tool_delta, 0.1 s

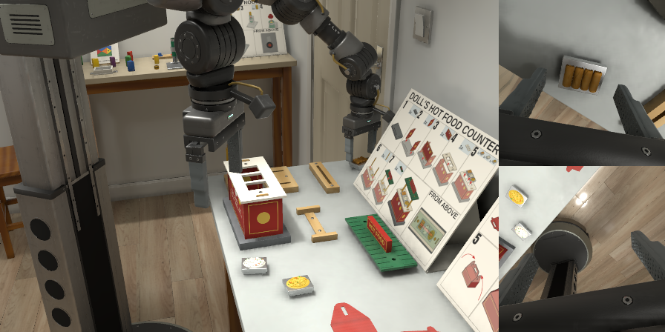R -60 362 733, 0 100 0, -38 0 -93, 110. L 300 646 1458, 0 100 0, -81 0 -59, 80. Base. Camera 691, -2 42 91, 100 4 0

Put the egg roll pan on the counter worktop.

R500500500 L500500515 B500500500
